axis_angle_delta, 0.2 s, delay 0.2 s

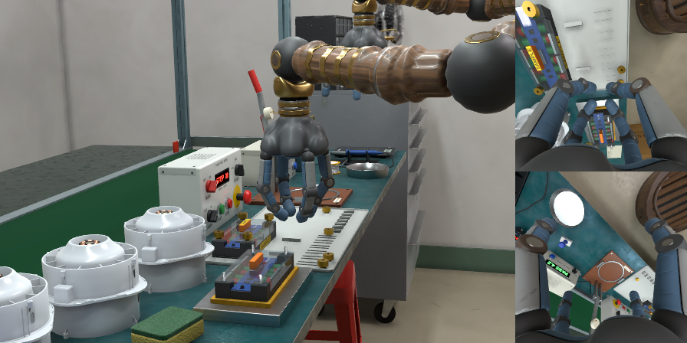R 621 -348 275, 0 0 -100, 0 100 0, 195, tips 0 -110 179, 109 0 179, 0 109 179, -109 0 179. L 622 380 106, 0 0 -100, -77 -64 0, 33, tips 0 26 179, 26 0 179, 0 -26 179, -26 0 179. Base. Camera 272 1627 426, 32 -93 -18, -95 -32 -3

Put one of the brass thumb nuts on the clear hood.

right position: 0.0 0.0 0.0; thumb: 0.0 0.0 0.0; middle: 0.0 0.0 0.0; ring: 0.0 0.0 0.0
left position: -0.9 -9.9 0.0; rotation: -0.11 -0.04 -0.99 3.8; gripper: 3.3; thumb: 0.0 -0.1 0.0; index: 0.0 0.0 0.0; middle: 0.0 0.0 0.0; ring: 0.1 0.0 0.0
base: 0.0 0.0 0.0
